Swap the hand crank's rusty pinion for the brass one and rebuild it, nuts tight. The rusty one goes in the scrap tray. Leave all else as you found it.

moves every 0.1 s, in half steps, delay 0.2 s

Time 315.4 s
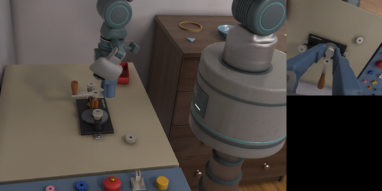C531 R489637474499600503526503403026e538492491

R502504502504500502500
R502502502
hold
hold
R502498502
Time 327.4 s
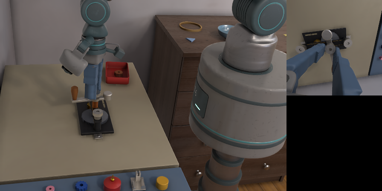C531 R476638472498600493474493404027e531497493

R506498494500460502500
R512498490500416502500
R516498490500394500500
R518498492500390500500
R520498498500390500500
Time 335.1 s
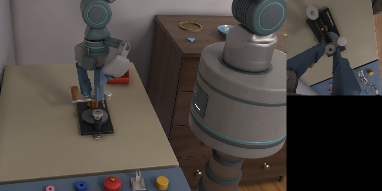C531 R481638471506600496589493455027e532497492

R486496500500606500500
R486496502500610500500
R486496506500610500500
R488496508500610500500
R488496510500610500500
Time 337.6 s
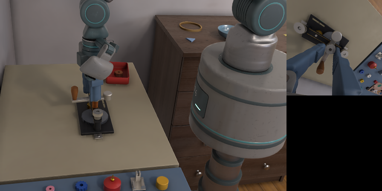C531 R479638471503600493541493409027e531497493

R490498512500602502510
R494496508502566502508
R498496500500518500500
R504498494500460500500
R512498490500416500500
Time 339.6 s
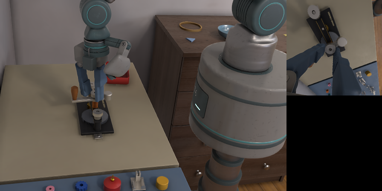C531 R482638471506600497590493456027e531497492

R490498498500588500500
R486498500500608500500
R486498502500608502500
R486498506500610502500
R488498508500610500500
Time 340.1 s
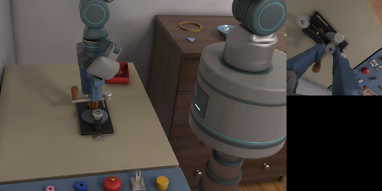C531 R480638471504600494558493419027e531497492

R490498510500608500500
R492498512500602500510
R494496506500566500508
R498496500500518502500
R504498494500460502500
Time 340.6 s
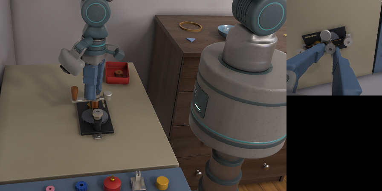C531 R476638472498600493466493406028e531497494

R512498490500416500500
R516498490500394500500
R518498494500390500500
R520498498500390500500
R520498500500390500500
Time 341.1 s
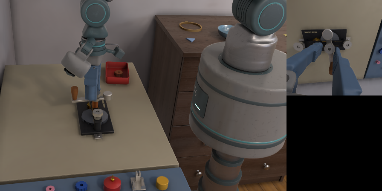C531 R477638471500600493503493400035e531497493

R520496504500390500500
R518496506500398500485
R510498508500434500500
R500498506500482500500
R496498500500540500500
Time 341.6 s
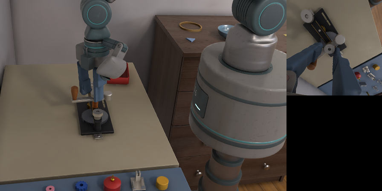C531 R482638471505600496584493446034e532497492

R490498498500586500500
R486498500500608500491
R486498502500610500500
R486498506500608500500
R488498508500608500500
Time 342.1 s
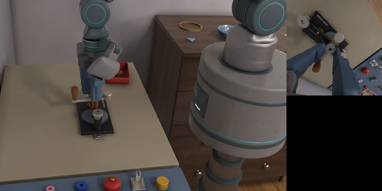C531 R480638471504600494558493419028e531497492

R490498512500610500500
R492498512500602500510
R496498506500566500508
R500498500500520502500
R506498494500460502500
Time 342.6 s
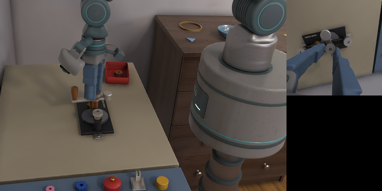C531 R476638472498600493467493406028e531497494

R510498490500416500500
R514498490500394500500
R516498492500390500500
R520496498500390500500
R520496500500390500500
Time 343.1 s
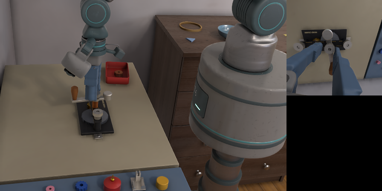C531 R477638471500600493503493400036e531497493

R520498504500390500500
R516498506500398500484
R510498508500434500500
R502498506500482500500
R496498502500540498500
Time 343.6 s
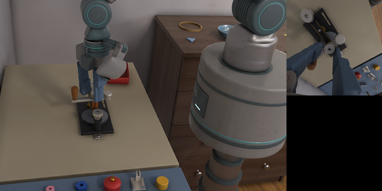C531 R482638471505600496584493446034e532497492

R490498500500586500500
R486498500500608500492
R486498504500612500500
R488498506500612500500
R488498508500612500500
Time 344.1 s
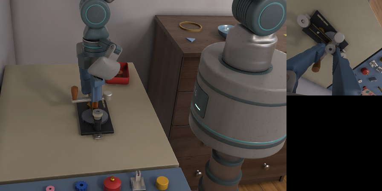C531 R479638471504600494559493420027e531497492

R490498512500612500500
R492498512500606500510
R496498508500568500508
R500498500500520502500
R506498492500462502500
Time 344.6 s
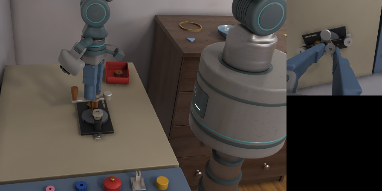C531 R476638472498600494467493406027e531497493

R510498490500418500500
R514498492500396500500
R518498494500392500500
R520496496500390500500
R520496500500390500500
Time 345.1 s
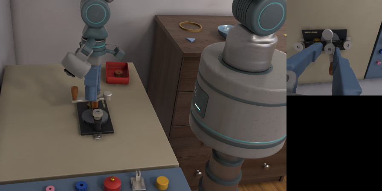C531 R477638471500600493503493400036e531497493

R518498504500390500500
R516498508500398500484
R510498508500434498500
R502496504500482498500
R496498500500540500500
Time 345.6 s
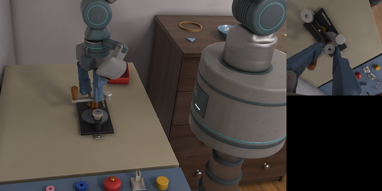C531 R481638471505600496584494446036e532497492

R490498498500584500500
R486498500500606500500
R486498502500610500500
R486498506500610500500
R488498508500610502500
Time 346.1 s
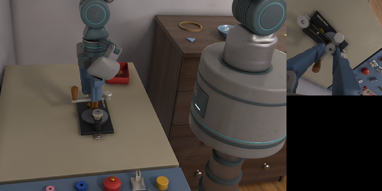C531 R480638471504600495558493419027e531498492

R490498510500610502500
R492498512500602502510
R496498506500566500508
R498498500
hold
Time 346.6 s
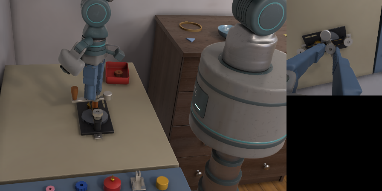C531 R476638472497600494466493406027e531497493

hold
hold
hold
hold
R506496496500456500500
R512496492500414500500
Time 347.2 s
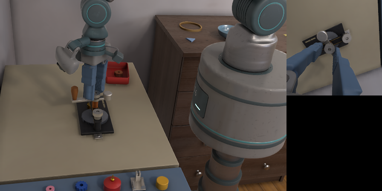C531 R475638472497600494456493410035e531497493

R516498490498392500500
R518498492498390500500
R520498496500390500500
R520498500500390500500
R520498504500392500500
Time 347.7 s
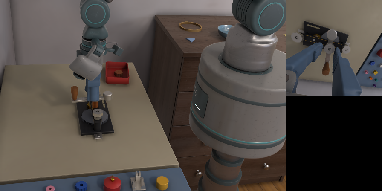C531 R478638470502600493532493406035e531497493

R516498508500398500485
R510496508500434500500
R502498506500482500500
R494498502500540500500
R490498498500584500500
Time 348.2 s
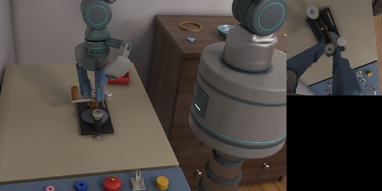C531 R482638471506600497589494456028e532497492

R486498500500608500500
R486498502500612500492
R486498506500610500500
R488498508500610500500
R490498510500610500500
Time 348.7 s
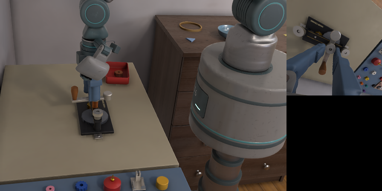C531 R478638471502600493532493406027e531497493

R492498512500602500510
R496498506500566500509
R500498500500518502500
R504498494500460502500
R510498490500416500500
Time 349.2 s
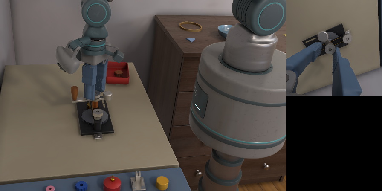C531 R476638472497600493456493410036e531497494

R516498490500394500500
R518496492500390500500
R520496498500390500500
R518498500500390500500
R518498504500390500500
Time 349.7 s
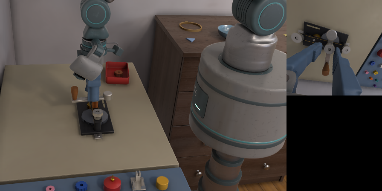C531 R479638470502600493532493406036e531497492

R516498506500398500484
R510496508500434500500
R502498506500482500500
R494498502500540500500
R490498498500584500500
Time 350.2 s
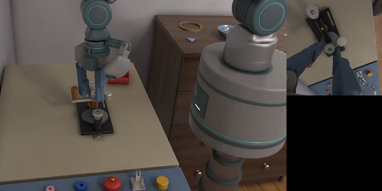C531 R482638471506600497589493456030e532497492

R486498500500606500500
R486498502500610500492
R486498506500610500500
R488498508500610500500
R490498510500610500500
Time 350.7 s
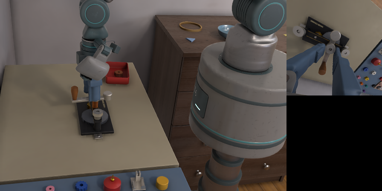C531 R478638471502600493532493406027e531497493

R492498512500602502510
R496498506500566502508
R498498500500518500500
R504498494500460500500
R510498490500416500500
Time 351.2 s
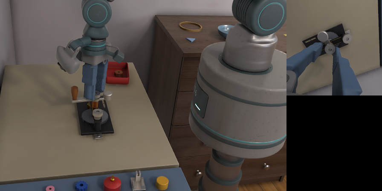C531 R476638472497600493456493410035e531497494

R516498490500394502500
R518498494500390500500
R520496498500390500500
R518496500500390500500
R520498504500390500500
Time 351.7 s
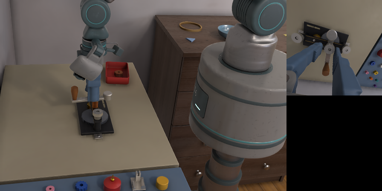C531 R479639470502600493532493406035e531497493

R518498506500398500485
R510498506500434500500
R500498504500482500500
R496498500500540498500
R490498498500584500500
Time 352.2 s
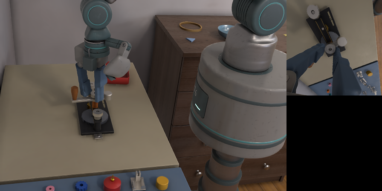C531 R482638471506600497589493456028e532497492

R486498500500606500491
R486498502500610500500
R486498506500610500500
R488498508500610500500
R490498512500610502500
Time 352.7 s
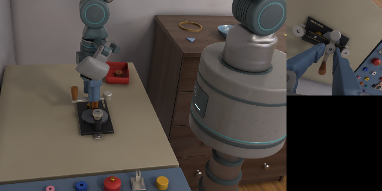C531 R478638471502600493532493406028e531498492

R492498512500602502510
R496498506500566500508
R500498500500518500500
R506498492500460500500
R512498490500416502500
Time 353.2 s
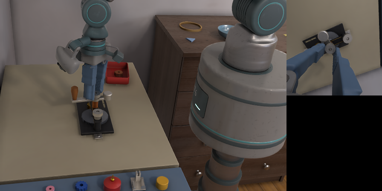C531 R476639473497600494456493410032e531497493

R516498490500394500500
R518496494500390500500
R518496496500390500500
R518498500500390500500
R520498504500390500500
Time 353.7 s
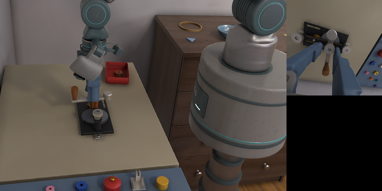C531 R479638470502600494532493405036e531497492

R516498508500398500484
R510496508500434500500
R502498506
hold
R500498502500500500500
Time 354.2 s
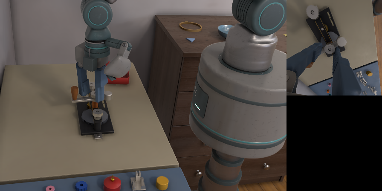C531 R482638471506600497590494456036e532497492

hold
hold
hold
hold
R494498498500544500491
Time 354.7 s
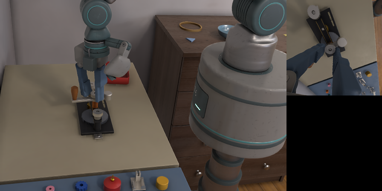C531 R482638471506600497590493456028e531497492

R488498496500588500500
R484498498500608500500
R484498502500610500500
R484498504500610502500
R486498508500610502500
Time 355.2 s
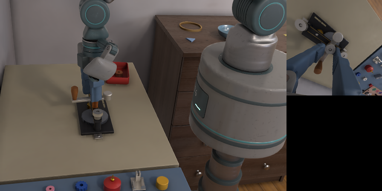C531 R479639471504600494550493414028e531498492

R488498510500610502500
R490498512500602502510
R494498508500566502508
R498498500500518500500
R504498494500460500500
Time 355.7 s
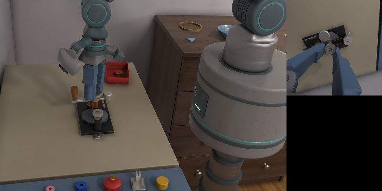C531 R476639473497600493460493409028e531497493

R510498490500416500500
R516496490500394502500
R520496492500390500500
R520498498500390500500
R518498500500392500500
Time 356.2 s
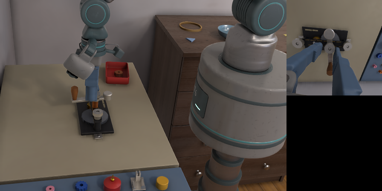C531 R477639471500600493513493401036e531497493

R520498504500392500500
R518498506500398500481
R510498508500434498500
R500498506500482498500
R492498502500544500500
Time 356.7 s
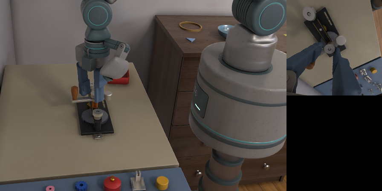C531 R482639471505600497587494452036e532497492

R486498498500592502500
R484498500500616500500
R484498502498616500500
R488498506500600500500
R494498508500580500500
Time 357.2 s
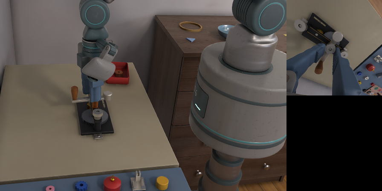C531 R479639471503600494547493412027e531498492

R496498508500568500500
R494498506500564500500
R496498508500564500500
R500498508500560500500
R506498506500540500500
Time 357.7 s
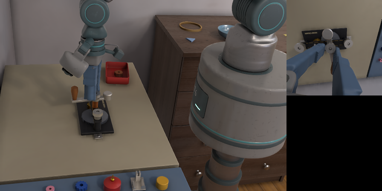C531 R476639472499600493483493402028e531497493

R506498502
hold
hold
R504498498500500500510
R504498494500494500508
R508498490500460498500
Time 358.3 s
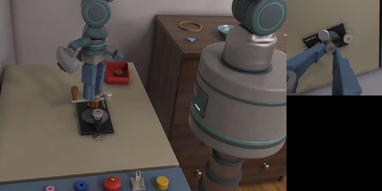C531 R475638473497600494460493408027e531497494

R512498490500424498500
R514498492500404500500
R516498494498400500500
R518498496498402500500
R518498500500402500500
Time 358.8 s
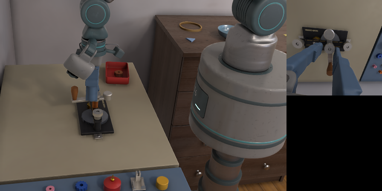C531 R478639471501600493513493401035e531497493

R518498504500402500500
R516498506500408500481
R508498506500440500500
R502498504500480500500
R496498502500522500500
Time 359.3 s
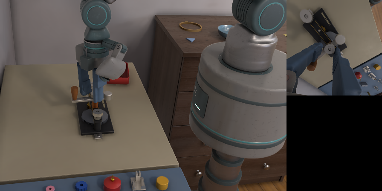C531 R481639471505600496582493443035e531498492

R494498500500550500500
R492498502500564500500
R494498504500568500500
R494498504500568500500
R492498502500566500500
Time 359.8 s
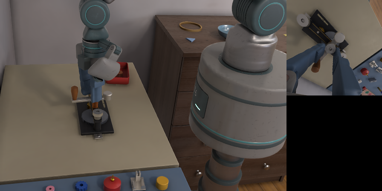C531 R480639471504600494563493423028e531498492

R492498504500566500500
R494498506498562500500
R500498506498542500500
hold
hold
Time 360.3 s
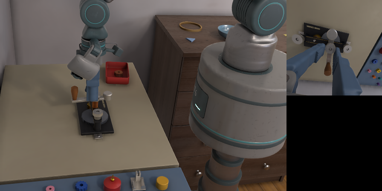C531 R477639471501600493513493401027e531498493

hold
R498498504500524500500
R496498506500548500500
R496498508500560500500
R498498508500564500500
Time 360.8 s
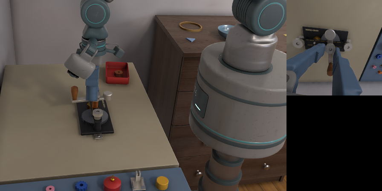C531 R477639471500600493500493400027e531497493

R502498508500564500500
R506498508500560498500
R510498504500540498500
hold
hold
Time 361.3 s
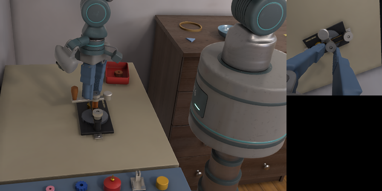C531 R474639474496600494452493413027e531497494

hold
R508498494500502498510
R508498492500496498509
R510498488500464498500
R514498484500426498500
R514498488498406500500
R514498492498404500500
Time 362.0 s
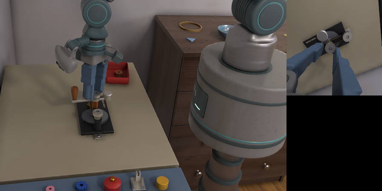C531 R475639473496600494458493410036e531497493

R516498496500404500500
R516496498500408500481
R510498502500440500500
R502496502500482500500
R498496502500520498500
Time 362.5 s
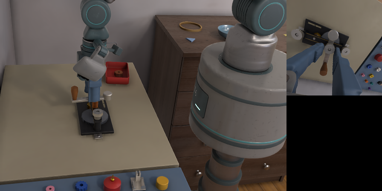C531 R479639471502600494539493408029e531497492

R494496502500544500500
R494496504500556500500
R494496504500554500500
R498498504498536500500
R500498502
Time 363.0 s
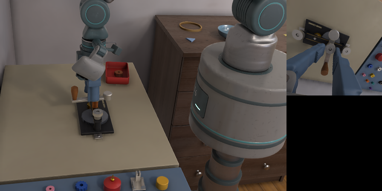C531 R478639471501600494526493404028e531498493

hold
hold
R500498504500524500500
R496498506500548500500
R494498508500562500500
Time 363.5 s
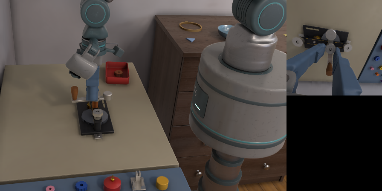C531 R477639471500600493510493401027e531497493

R498498508500564500500
R502498508500564498500
R506498508500560498500
R508498504500540498500
hold
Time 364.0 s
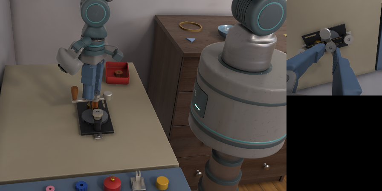C531 R475638473497600493464493407027e531497494

hold
hold
R504498496500502500510
R504498494500494500509
R508498488500456498500
R512498488500412498500
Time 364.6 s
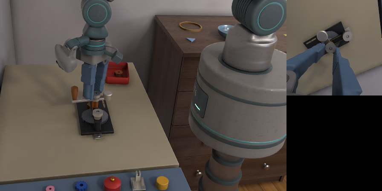C531 R475638473496600494449493414027e531497494

R516498490500388500500
R518498492498384500500
R520498496500384500500
R518498500500392500481
R512498504500430500500
